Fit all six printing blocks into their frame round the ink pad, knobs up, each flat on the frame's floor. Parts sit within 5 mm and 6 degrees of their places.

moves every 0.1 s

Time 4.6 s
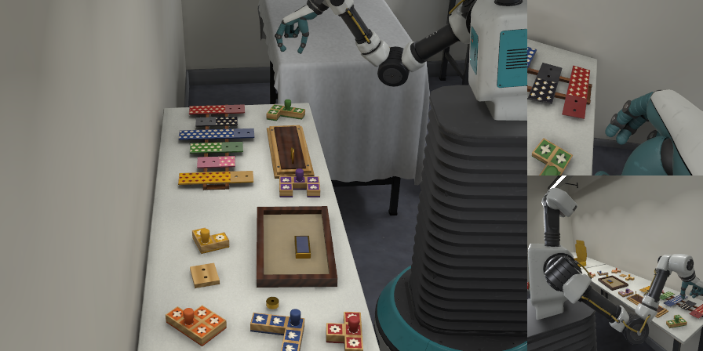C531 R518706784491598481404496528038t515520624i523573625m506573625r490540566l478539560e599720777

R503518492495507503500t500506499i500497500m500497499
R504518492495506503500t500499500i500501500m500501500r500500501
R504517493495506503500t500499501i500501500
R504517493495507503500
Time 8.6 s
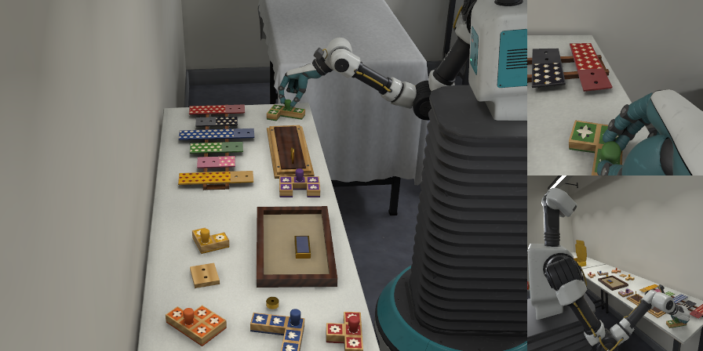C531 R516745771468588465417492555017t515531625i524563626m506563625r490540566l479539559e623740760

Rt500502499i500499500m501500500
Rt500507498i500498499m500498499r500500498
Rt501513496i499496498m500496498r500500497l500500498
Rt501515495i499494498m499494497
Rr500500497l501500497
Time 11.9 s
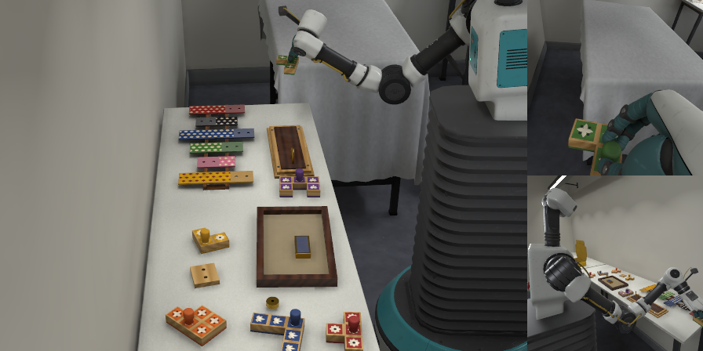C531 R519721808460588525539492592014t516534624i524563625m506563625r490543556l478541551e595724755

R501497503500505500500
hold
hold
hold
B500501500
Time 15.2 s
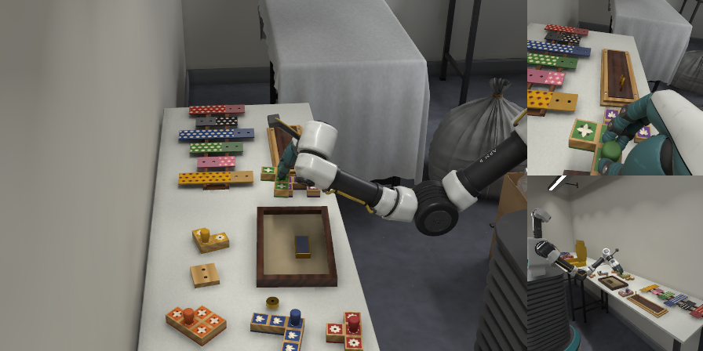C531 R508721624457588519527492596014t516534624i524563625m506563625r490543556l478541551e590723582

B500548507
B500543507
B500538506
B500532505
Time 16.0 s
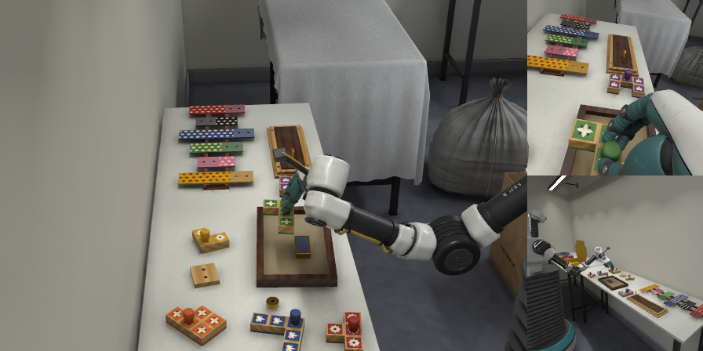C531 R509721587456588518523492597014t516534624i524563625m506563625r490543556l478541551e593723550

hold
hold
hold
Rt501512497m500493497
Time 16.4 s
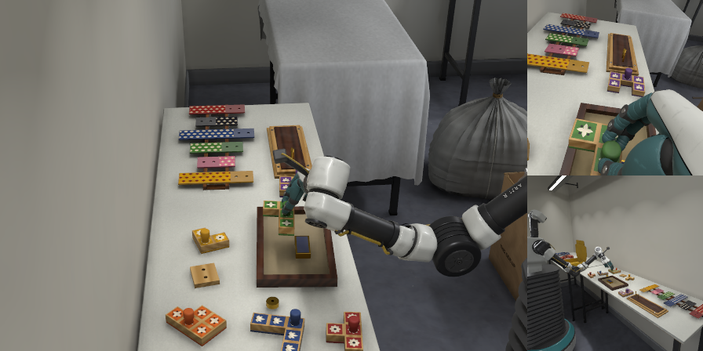C531 R509721586456588517523492597014t516534624i524563625m506563625r490543556l478541551e593723549

hold
hold
hold
hold
hold
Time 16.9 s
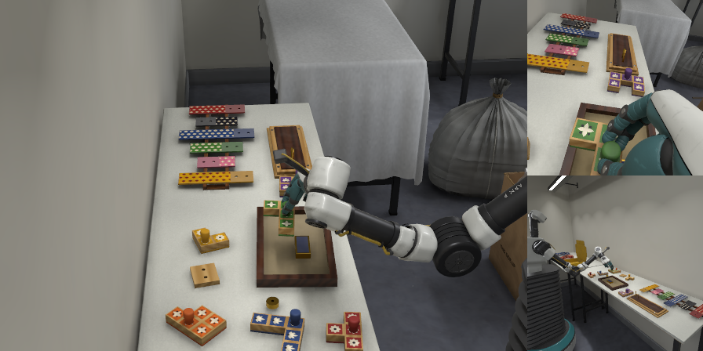C531 R509721585456588518523492597014t516533625i524562625m507563625r490543556l478541551e593722549

R502504499499498499500
R502511499499496498500
R502518500
R502524500500498499500
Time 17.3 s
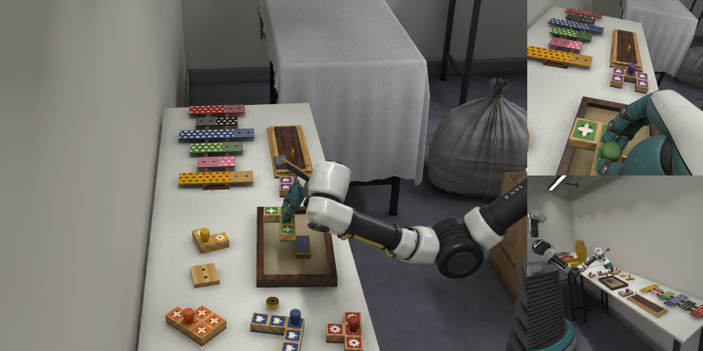C531 R509726585457589515520493598014t516533625i524562625m507563625r490543556l478541551e595725550

R502526499
R501523499
R501518499
R501513499t500513495
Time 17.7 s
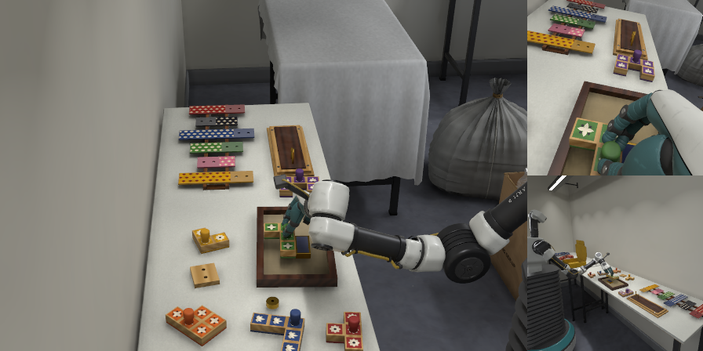C531 R510736585458590515518493598014t516533625i524562625m507563625r490543556l478541551e599728550

R501506499
hold
hold
hold
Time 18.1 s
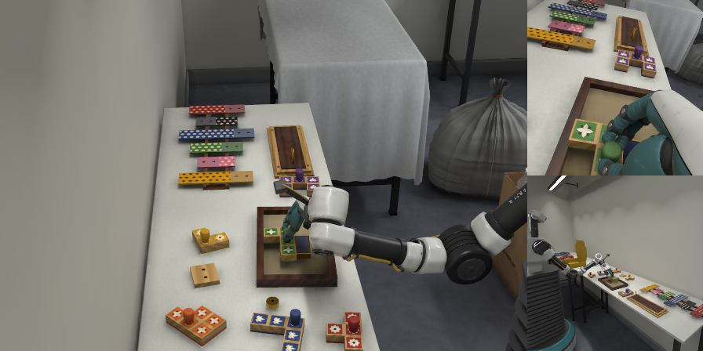C531 R510739585458590515518493598014t516533624i524562625m507563625r490543556l478541551e600729550

hold
R501499500500501501500
R501501499
R502502499
R502503499
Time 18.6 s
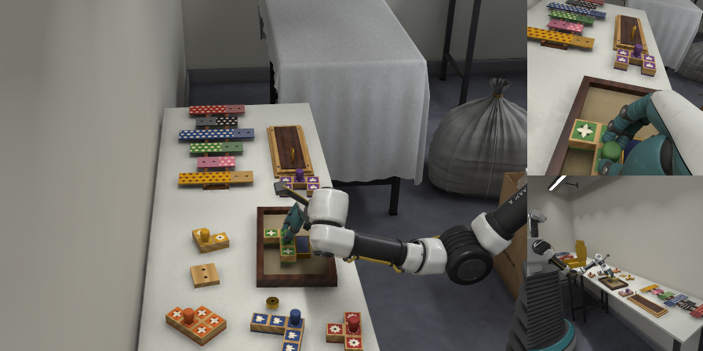C531 R510740585457589515519493598014t516533624i524562625m507563625r490543556l478541551e600729550

R501503500500500500500
R501504499
R501504499
R501504499
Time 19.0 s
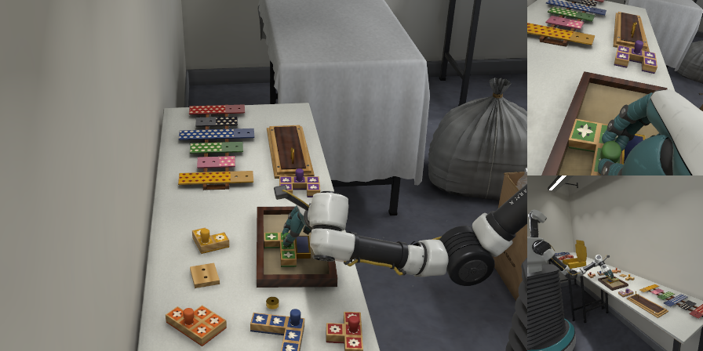C531 R510743585458589515519493598014t516533624i524562625m507563625r490543556l478541551e601729550

hold
R501499499
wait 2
Rt501508498i499496499m500496499
Rt500501500i500499500m500499500
Rt500498500i500502500m500502500
Rt500496500i500504500m500504500
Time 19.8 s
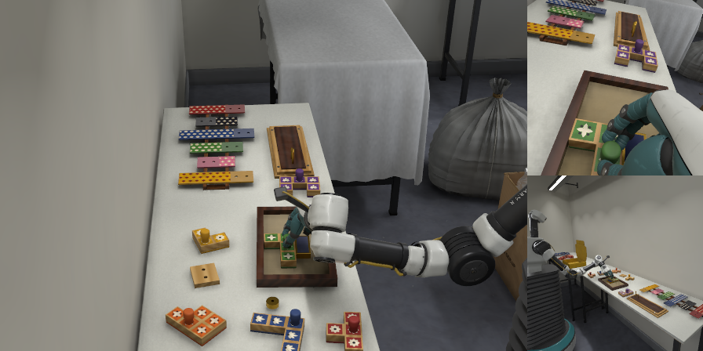C531 R510743585458589515519493598017t516532624i524563625m507564625r490543556l478541551e601730550

Rt500491500i500508500m500508500r500499501l500499501
Rt500490500i500509500m500509500r500498504
Rt499493500i500506500m500505500r500499504l500499504
Rr500499507
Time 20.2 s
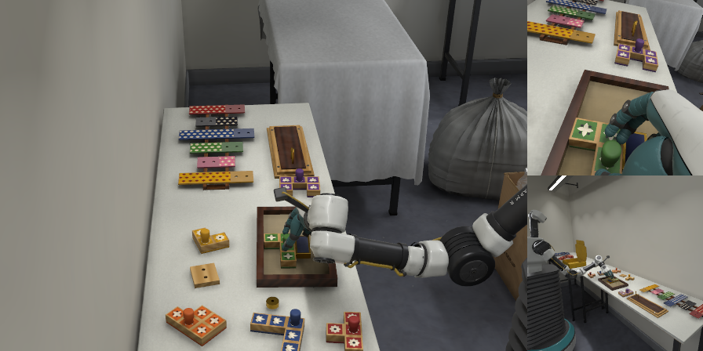C531 R510743585458589515519493598036t515522624i524572625m507573625r490541560l478540553e601730550

R501494500l501499506
R501483500r500499505
R502473505r500500502l501499504
R504471518501501500500m500500501r500500501
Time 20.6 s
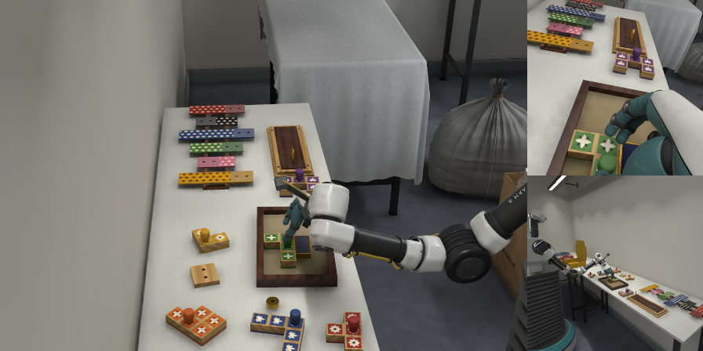C531 R510736587457589515520493598036t515521624i524572625m507572625r490540565l479539559e599728551

R506476531502502500500
R507484542503503500500
R508493547503503500500
R509497548503503500500
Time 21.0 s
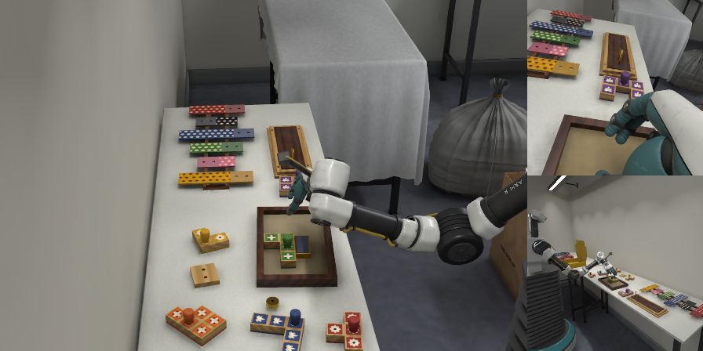C531 R513731606458589520524489597036t515521624i524573625m507573626r490540566l479539559e599727564

R509498547504503500500
R508498547504503499500
R508498548503503499500
R508498548503503500500
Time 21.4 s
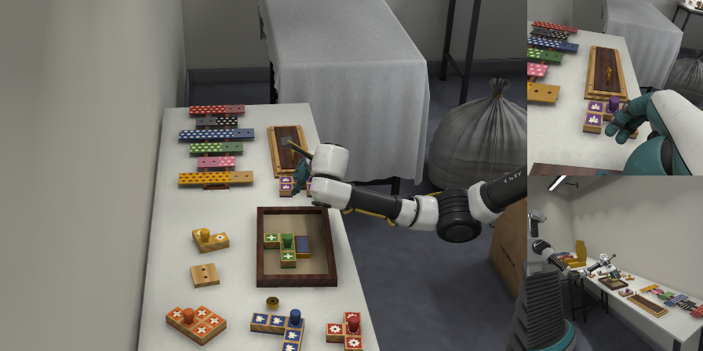C531 R516731625460588525527485595036t515521624i524573625m507573626r490540566l479539559e602724579

R509498547503503500500
R509498547504503499500
R509497547504503499500
R508497544503503499500
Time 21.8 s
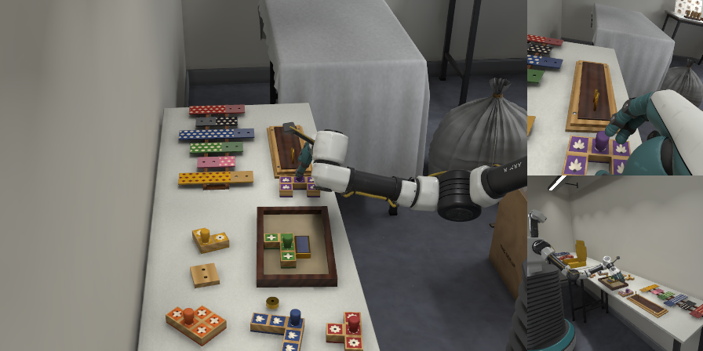C531 R520731649463587532531479593036t515521624i524573625m507573626r490540566l479539559e606719592

R507498537503503499500
R505500527
R504501516501501500500
R503500507501501500500
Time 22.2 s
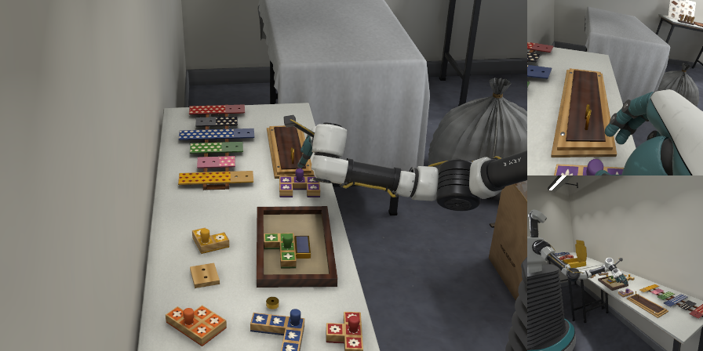C531 R522732660465587535534477591036t515521624i524573625m507573626r490540566l479539559e606716597

hold
hold
R496507503
R493516508
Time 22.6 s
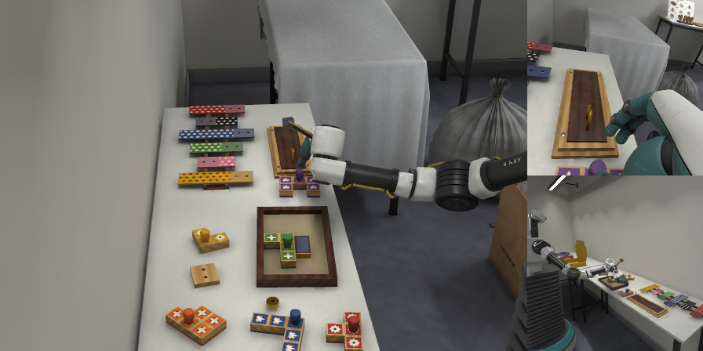C531 R522734661465587535534477591036t515521624i524573625m507573626r490540566l479539559e605715596

R494521506
R498521502
R501519500
R502514499
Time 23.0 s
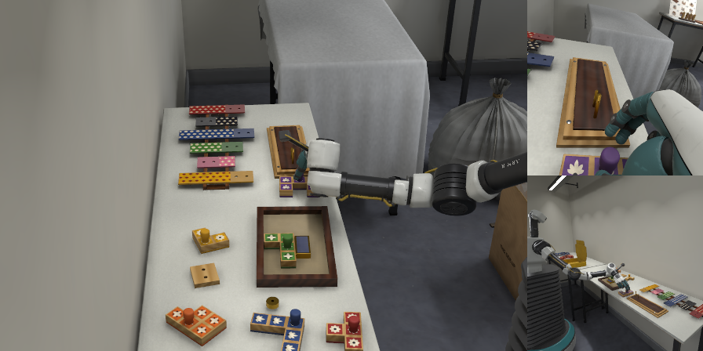C531 R520744663465587535534477591036t515521624i524573625m507573626r490540566l479539559e603716593

R502507499
hold
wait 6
Rt500505500i499495500m500494500
hold
